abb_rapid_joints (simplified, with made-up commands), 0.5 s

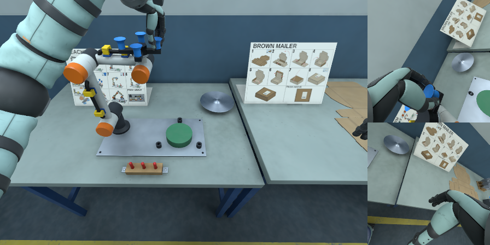R joints 43 134 -15 129 -88 90 -139, 337 -348 327, -28 19 -94, 78 -53 -34, 81, tips 13 -10 103, 18 89 104, 3 90 105. L joints 99 36 -34 77 99 -122 69, 614 75 408, 7 7 -100, -94 35 -4, 12, tips 13 -25 104, 18 -52 106, 4 -47 105. Torso joints 203. Base. Head 0 36. Camera 171 -1 555, 69 0 -72, 0 -100 0
T_ROB_R: MoveAbsJ [42.7,134.0,-15.3,129.1,-88.1,90.0,-138.7], v10, fine, tool0;
T_ROB_R: g_MoveTo 80.6;
T_ROB_R: Set_thumb [12.6,-10.4,103.3];
T_ROB_R: Set_index [17.8,89.0,104.3];
T_ROB_R: Set_middle [3.4,89.6,105.3];
T_ROB_L: MoveAbsJ [99.2,36.1,-34.3,76.8,98.7,-122.1,69.4], v10, fine, tool0;
T_ROB_L: g_MoveTo 11.9;
T_ROB_L: Set_thumb [13.3,-25.2,104.2];
T_ROB_L: Set_index [18.5,-52.2,105.6];
T_ROB_L: Set_middle [3.5,-47.2,105.3];
Set_torso [203.2];
Set_base [0.0,0.0,0.0];
Set_head [0.0,36.0];

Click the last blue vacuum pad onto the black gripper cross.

T_ROB_R: MoveAbsJ [42.8,134.0,-15.3,129.1,-88.1,90.0,-138.7], v10, fine, tool0;
T_ROB_R: Set_thumb [12.6,-10.3,103.3];
T_ROB_L: MoveAbsJ [104.3,34.8,-34.6,69.3,103.2,-124.9,69.1], v60, fine, tool0;
T_ROB_L: g_MoveTo 36.7;
T_ROB_L: Set_thumb [13.1,-14.8,104.2];
T_ROB_L: Set_index [17.5,-63.8,105.6];
T_ROB_L: Set_middle [3.5,-64.1,105.3];
Set_base [0.0,-0.1,0.0];
